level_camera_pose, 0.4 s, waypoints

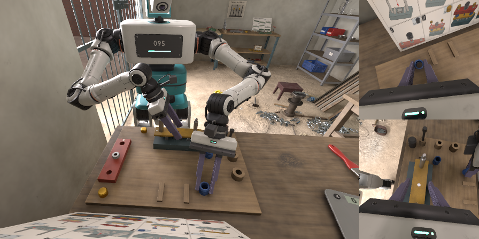R 9 430 505, 49 87 -3, -5 -1 -100, 64. L 93 470 284, -12 87 -47, -96 0 26, 31. Base. Camera 1390, 2 60 80, 100 -3 0
R502608376549587497495499400064 L523618321488587453404500526031 B500500500

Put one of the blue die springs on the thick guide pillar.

R499589375547587486472500404064 L523618321488587453404500526020
